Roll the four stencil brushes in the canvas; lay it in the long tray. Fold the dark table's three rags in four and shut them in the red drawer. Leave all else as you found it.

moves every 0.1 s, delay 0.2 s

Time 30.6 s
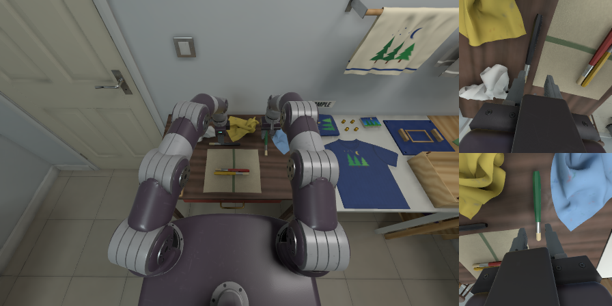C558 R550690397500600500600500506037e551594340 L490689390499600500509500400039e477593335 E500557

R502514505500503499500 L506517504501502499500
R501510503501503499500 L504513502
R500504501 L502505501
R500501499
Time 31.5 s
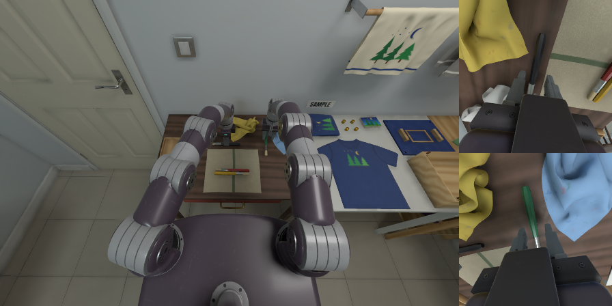C558 R553699402500600501600500494037e553607341 L497700395500600500501500400039e480608336 E500557

R498498498
L499498498
hold
hold
R499501499 L500501498500500500497
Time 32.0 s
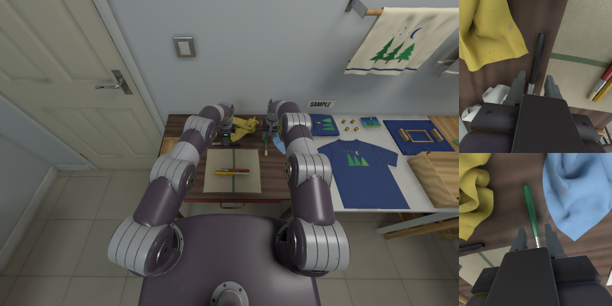C558 R553699402500600501600500494037e553606341 L497699395500600500501500400039e480607336 E500557

R499504499500500500497 L500504499
R498508499 L499508499
R498511499 L499511500500500500496
R498512499 L499513500
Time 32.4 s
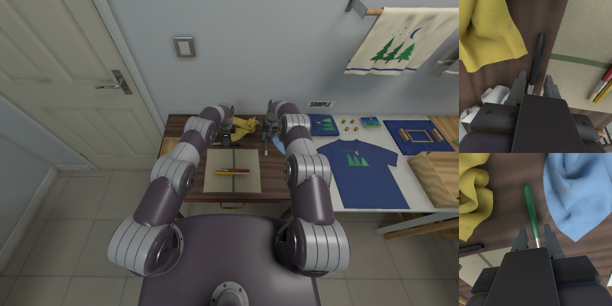C558 R552701402500600501600500494034e552608342 L497701395500600500501500400036e480609336 E500557

R498511499 L499512500
R498509499 L499509499
R499506499 L499506498
hold
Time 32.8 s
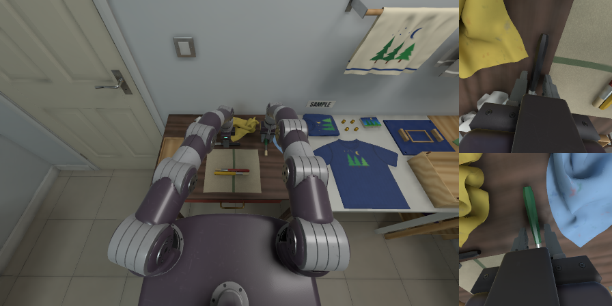C558 R552706402500600500600500494034e552613341 L496706395500600499501499400032e480615336 E500557

hold
hold
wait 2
R499499499500500500495 L499499498501500500495
hold
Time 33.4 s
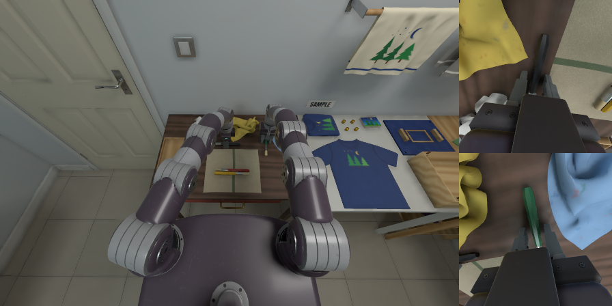C558 R552707403500600501600500494034e552615341 L496707395500600500501500400032e480617336 E500557

R499499498500500500495 L500499498500500500495
R500499498500500500495 L500498498500500500495
R500499498500500500495
R500498498500500500495 L499498499500500500495
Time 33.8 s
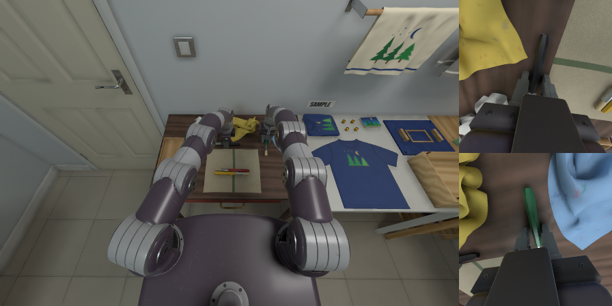C558 R552707403500600500600500494024e552616341 L497708395500600500501500400026e480616336 E500557

R499498498500500500495 L499499499
R499499498500500500495 L499499499500500500495
L499499498
R500499498500500500495 L499499498500500500495
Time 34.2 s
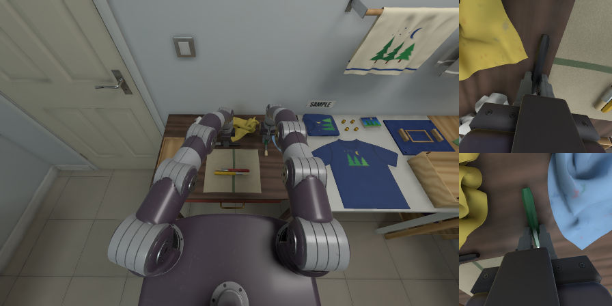C558 R552707403500600500600500494018e552616341 L496707395500600500501500400018e480617336 E500557

R500499498500500500495 L499499498500500500504
R500499498500500500504
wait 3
R499499498
hold
hold
R500492496 L500492498
R500484494 L500484496
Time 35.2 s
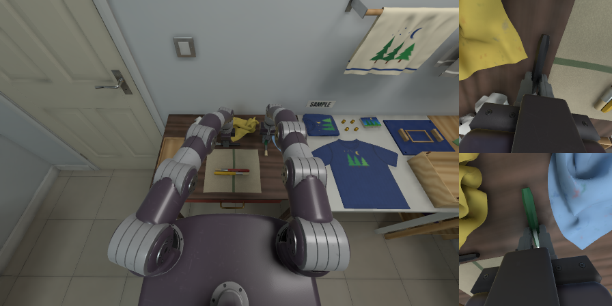C558 R552707403500600500600500494017e552616341 L496708395500600500501500400016e480617336 E500557

R501474492501498500500 L500474493
R502470488500496500500 L500470488
R503473484500493500500 L502474484
R504481481499490500500 L503482480
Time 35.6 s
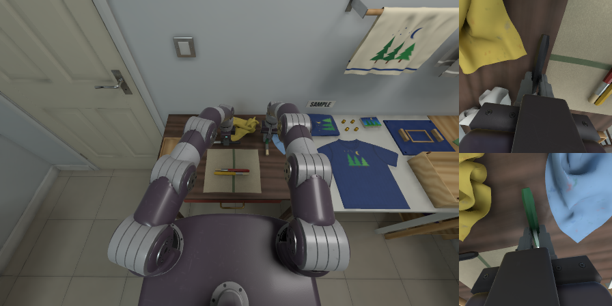C558 R552701400500600501600500496017e552607341 L497701393500600500501501400016e480609336 E500557

R505489479499486500500 L504490476
R506494478499484500500 L505494475
R506497477500483500500 L506497474
R507497477500483499500 L506498474
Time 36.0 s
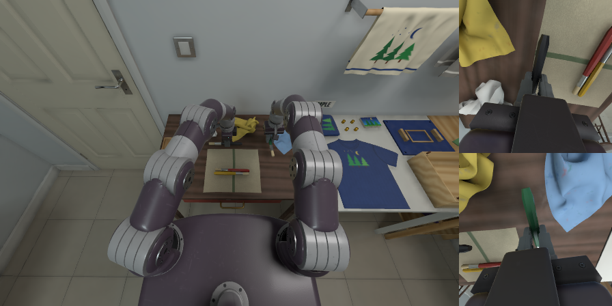C558 R554694393500600501599500512017e554593339 L499694385500600500501500400016e482594334 E500557

R507497477499483499500 L506498474
R506497477499483500500 L505498474
R506498477500482500500 L505499474
R506498477500482500500 L506499474
